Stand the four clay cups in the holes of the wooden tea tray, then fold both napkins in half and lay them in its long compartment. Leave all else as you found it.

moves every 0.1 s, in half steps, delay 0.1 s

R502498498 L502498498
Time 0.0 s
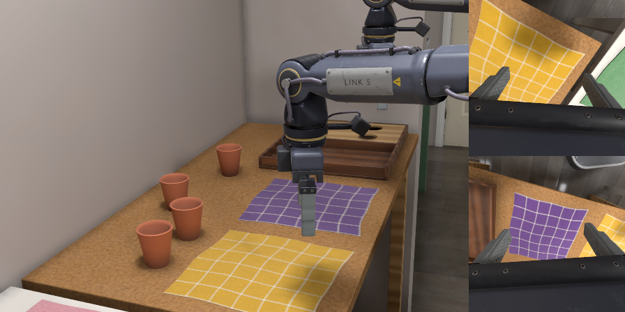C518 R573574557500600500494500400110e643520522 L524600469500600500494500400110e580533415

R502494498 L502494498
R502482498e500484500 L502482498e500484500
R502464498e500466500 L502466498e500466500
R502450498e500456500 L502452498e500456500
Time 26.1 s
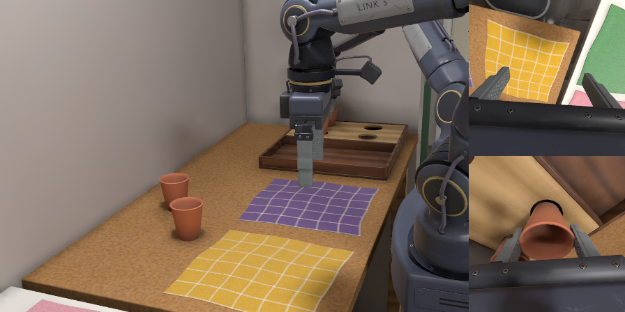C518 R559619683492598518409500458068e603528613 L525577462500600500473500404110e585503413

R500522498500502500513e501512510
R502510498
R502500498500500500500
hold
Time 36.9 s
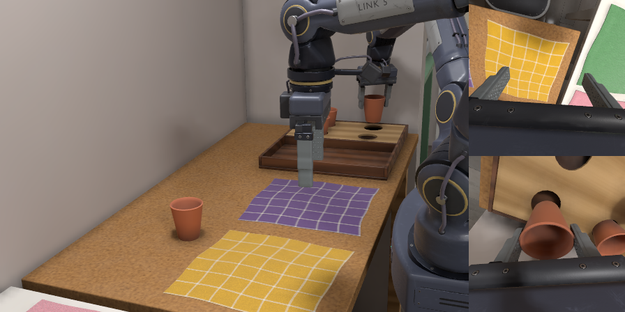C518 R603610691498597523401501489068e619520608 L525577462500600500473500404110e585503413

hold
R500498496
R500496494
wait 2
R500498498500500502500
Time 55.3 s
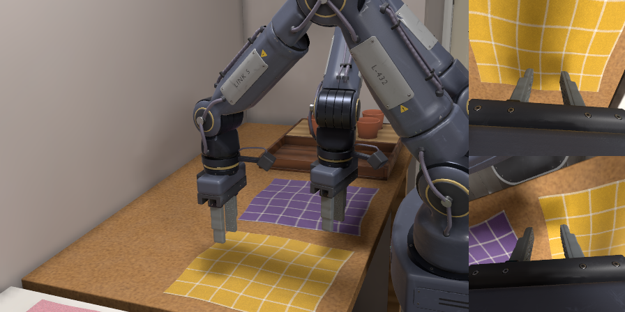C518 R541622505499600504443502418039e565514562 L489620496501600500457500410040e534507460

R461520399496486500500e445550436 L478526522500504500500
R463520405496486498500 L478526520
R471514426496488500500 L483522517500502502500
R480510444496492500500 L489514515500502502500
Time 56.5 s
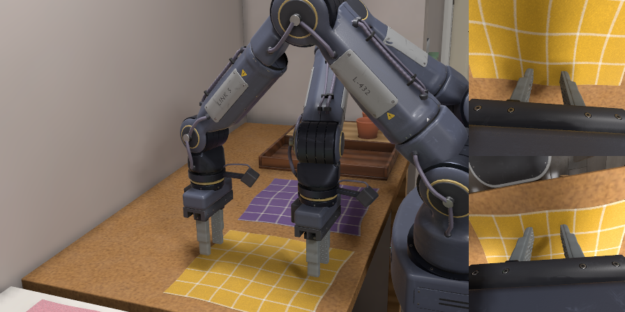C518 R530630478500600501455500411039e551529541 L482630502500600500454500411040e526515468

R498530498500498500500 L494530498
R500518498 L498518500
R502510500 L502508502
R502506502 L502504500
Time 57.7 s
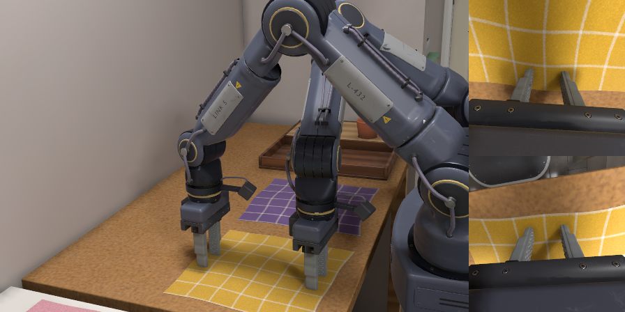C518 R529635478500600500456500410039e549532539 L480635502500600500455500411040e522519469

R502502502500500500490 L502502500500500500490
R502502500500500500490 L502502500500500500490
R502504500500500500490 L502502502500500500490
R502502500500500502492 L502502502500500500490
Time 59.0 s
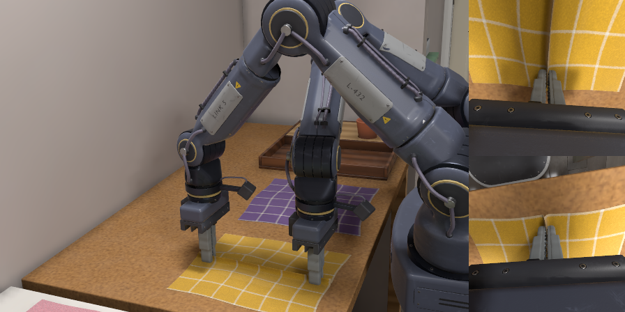C518 R529635478500600500456500410002e549532539 L480635502500600500455500411003e522519469

hold
hold
hold
hold
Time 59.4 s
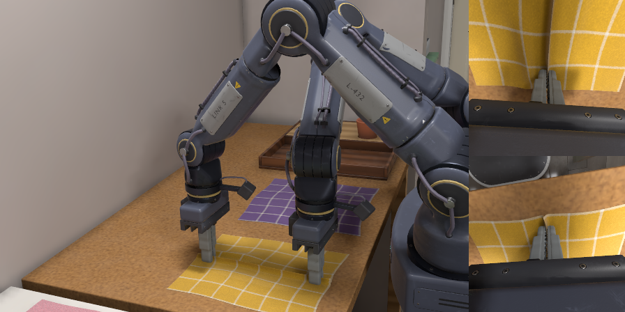C518 R529635478500600500456500410002e549532539 L480635502500600500455500411002e522519469

R502498502
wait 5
R504500502
hold
hold
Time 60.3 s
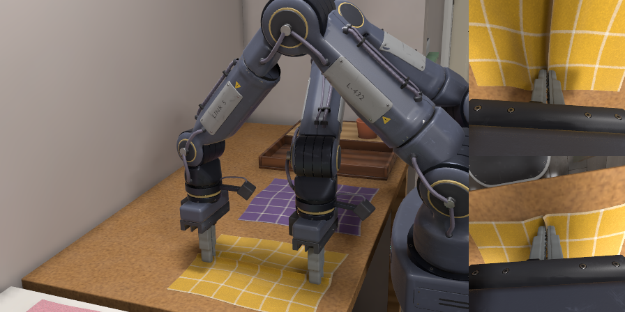C518 R529635478500600500456500410002e549532539 L480635502500600500455500411002e522519469

hold
R502480500 L502480500
R502456500 L502456500
R502428500 L504428500
R502408500 L504408500
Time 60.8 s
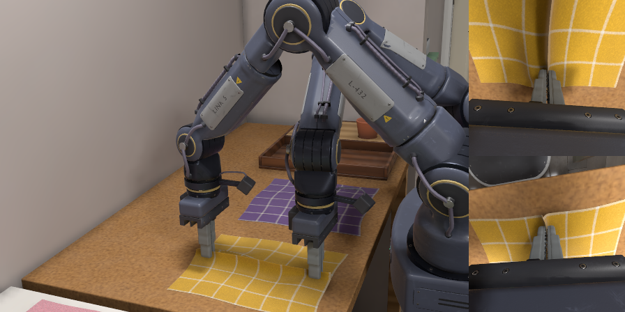C518 R529631478500600500456500410002e550529540 L480631502500600500455500410002e524516468

R502394502e530460524 L502392500
R504388504e530462526 L504388504
R507392521502500500500e534462533 L509392519502500498500
R513402541504500498500 L515402539
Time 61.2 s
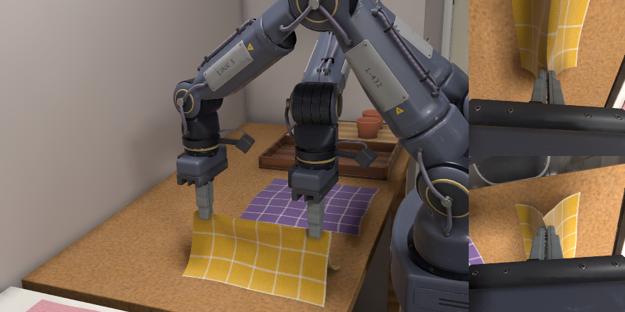C518 R529610478500600500456500410002e557521545 L480610502500600500455500411002e533508461

R521426570506498496500 L521426568504498496500
R527448594508498497500 L527448592508498497500
R532472607510498495500 L532472605508498497500
R536486613510498495500e549478570 L534486609510498497500
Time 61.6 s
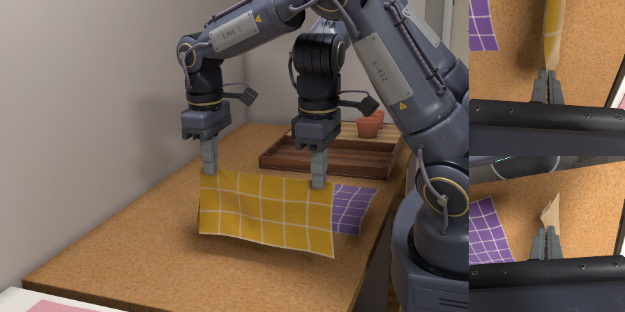C518 R533593492501600504457504410002e566512556 L484593515502600504456505410002e537506463

R536494613510498495500e551482568 L534494611510498495500
R534498611510498495500e556484558 L532498607510498495500
R534500613512498495500e562484553 L534500609510498495500
R534500611510498495500e565486547 L532500609512498497500
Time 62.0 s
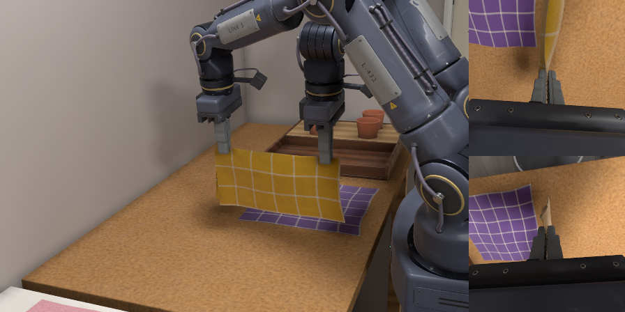C518 R540591516505599511458512410002e579507571 L491591538505599511458512410002e536509474

R534498613510498495500e571484543 L532498609512498497500
R536498615510498495500e574486536 L534498611510498497500
R536500613512498495500 L532498609510498497500
R534500609512498495500 L530498605510498495500
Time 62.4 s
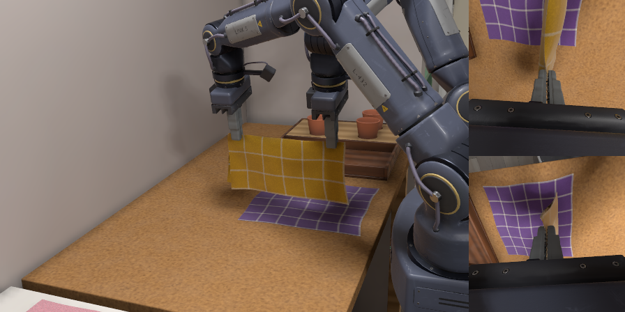C518 R547591540508598518460519410002e594504580 L498591562508598518460520411002e535515487

R531498603510498497500 L529498598510498495500
R527498592508498497500 L527498590510498497500
R523498574508500497500 L523498572508498499500
R516498551506500496500 L517498547506498498500
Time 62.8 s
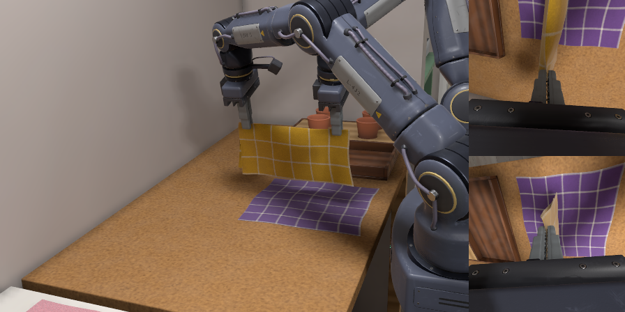C518 R553591562510596525462527411002e609501582 L503591583511596524462527412002e536525501

R508498525504500498500 L508498523
hold
L500498498
R502498496
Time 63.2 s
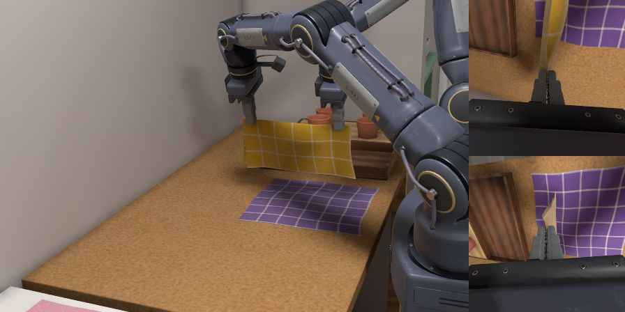C518 R555591570511596527463529412002e613501582 L506591590511596527463529412002e536528506

hold
hold
B500498500
B499491500
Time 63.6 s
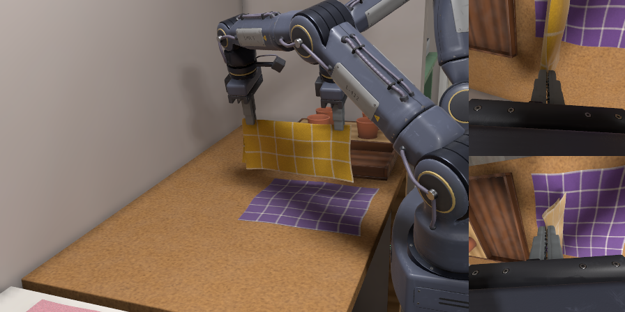C518 R555591570511596527463530412002e613501582 L505591590511596527463529412002e536528506

B499480500
B498469500
B497459500
B496450500
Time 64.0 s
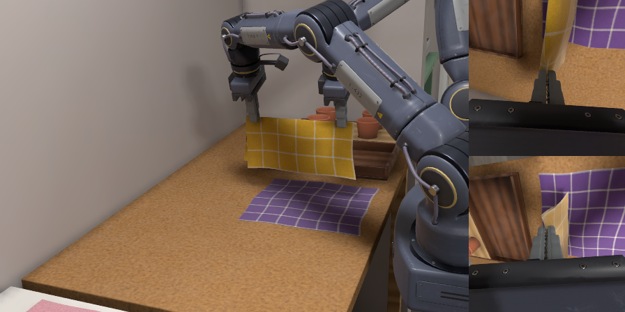C518 R558591576512595528463530412002e616501589 L509591597511596527463530412002e540528513

B496443500
B496437500
B495435500
B495432500
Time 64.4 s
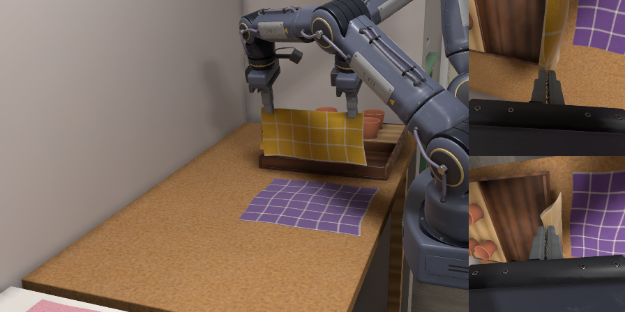C518 R569591598511595527463530412002e627501610 L520591619511596527463529412002e550528534

B495433500
B495434500
B496441500
L498498494502500500500 B496445500
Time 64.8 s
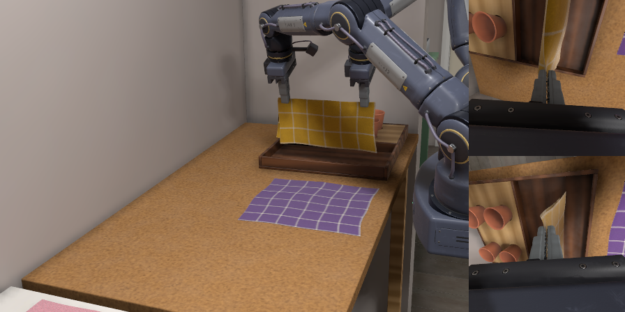C518 R582591624511596527462529412002e640501635 L532591644511596527463529412002e563528559

L500498496 B497453500
B497462500
B498473500
B499485500
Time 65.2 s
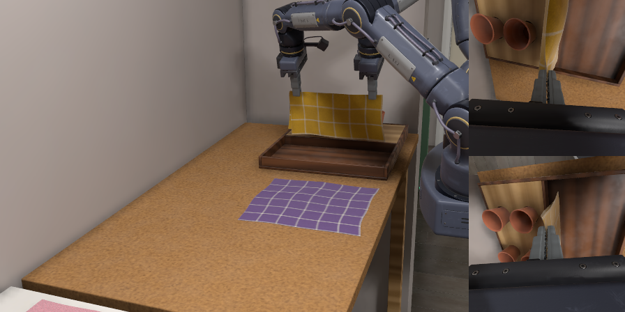C518 R591591642511596527463529412002e649501654 L541591663511596527463529412002e572528577

hold
hold
hold
hold
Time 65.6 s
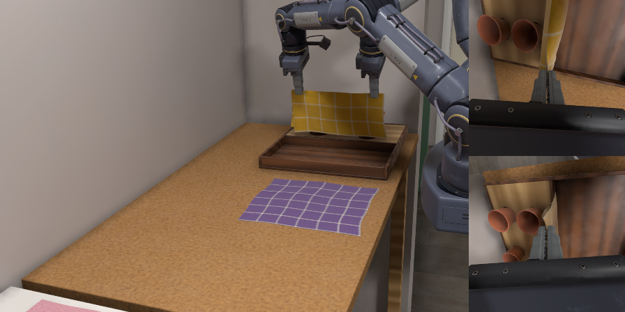C518 R592591645511595527463530412002e650501657 L543591665511596527463530412002e574528580

L502498500
hold
R500498496 L500498496
hold
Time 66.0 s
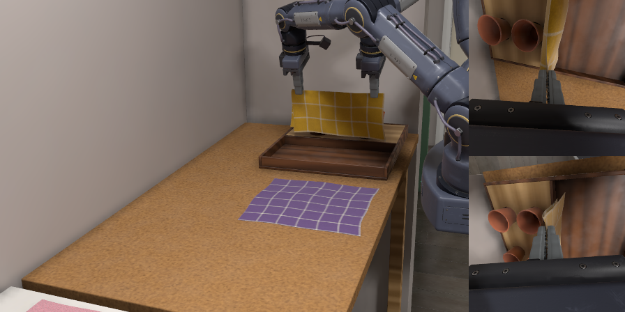C518 R593591645511596527463530412002e651501657 L543591666511596527463529412002e574528581

hold
hold
hold
hold
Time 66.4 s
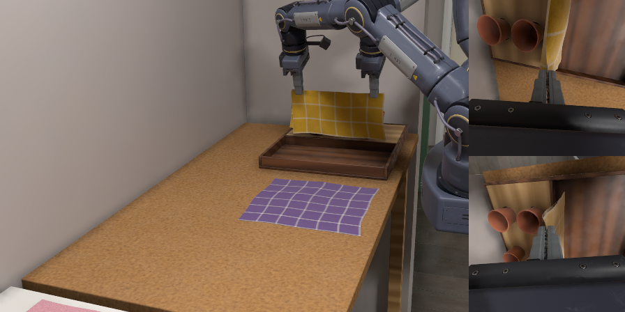C518 R593591645511596527463530412002e650501657 L543591666511596527463529412002e574528581

hold
hold
hold
R500524496 L502524496
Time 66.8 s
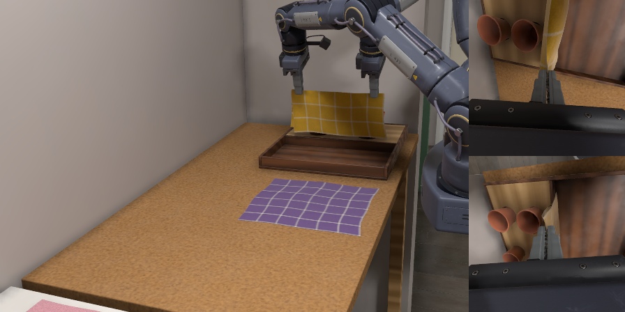C518 R593591645511596527463530412002e650501657 L543591666511596527463529412002e574528581

R499550492 L500550494
R495562486 L497564488502500498500
R492562475502500500500 L494562477
R487558463504500498500 L489558463504502498500
